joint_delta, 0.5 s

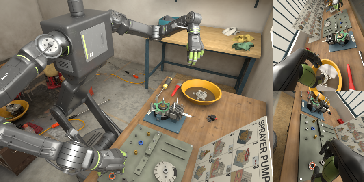R joints 36 77 -53 99 108 -50 -54, 413 -352 871, -1 1 -100, 51 86 0, 23, tips 16 20 107, 17 73 107, 6 44 75, -10 40 66, -21 39 59. L joints 49 52 -25 95 87 -88 -33, 493 280 1032, 2 -1 -100, -48 87 -1, 26, tips 15 -26 124, 23 -67 125, 6 -67 125, -10 -40 66, -21 -39 60. Torso joints 449. Base. Camera 662 -599 1476, -40 69 -60, 87 49 -2

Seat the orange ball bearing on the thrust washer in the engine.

R478487495470509512453501t500501500i500500500m500500499r500500500l500500500 L500500500501500500500501t500501501i500500500m500499500r500500499l500500500 B500500500
